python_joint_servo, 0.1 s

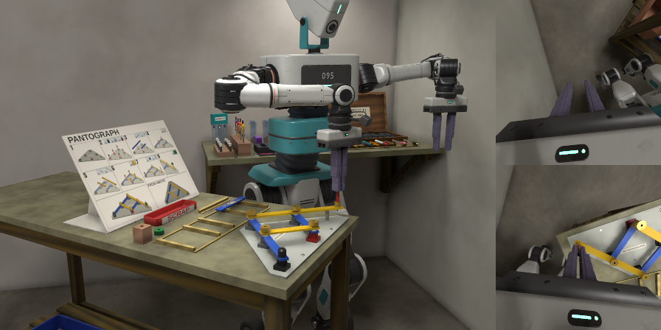R joints 85 40 -90 116 -95 89 71, 392 -139 105, 0 0 -100, 9 -100 0, 6. L joints 116 76 -112 126 -83 89 29, 350 328 168, 0 0 -100, -32 -95 0, 31. Torso joints 321. Base. Camera 1338 -897 435, -87 44 -22, 45 89 -2
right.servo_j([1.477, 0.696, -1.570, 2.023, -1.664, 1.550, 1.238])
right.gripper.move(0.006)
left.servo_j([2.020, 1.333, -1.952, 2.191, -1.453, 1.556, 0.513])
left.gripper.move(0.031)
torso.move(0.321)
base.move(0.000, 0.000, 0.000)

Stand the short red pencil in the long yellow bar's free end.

right.servo_j([1.462, 0.696, -1.580, 2.019, -1.682, 1.536, 1.235])
right.gripper.move(0.000)
left.servo_j([2.020, 1.331, -1.952, 2.189, -1.452, 1.556, 0.513])
